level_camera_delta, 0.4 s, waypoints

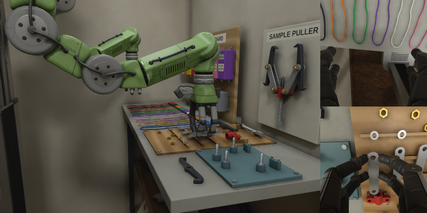R 130 216 734, 0 100 1, -23 -1 97, 15, tips 19 -16 146, 18 15 146, -18 15 146, -18 -16 146. L -137 140 1200, 0 100 0, 31 0 -95, 126, tips 18 74 147, 18 -74 147, -18 -74 147, -18 74 147. Base. Camera 259, 0 18 98, 100 1 0

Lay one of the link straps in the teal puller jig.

R523465417500526500486t500509497i500487495m500486495r500512495 L500500500500500500500 B500500500
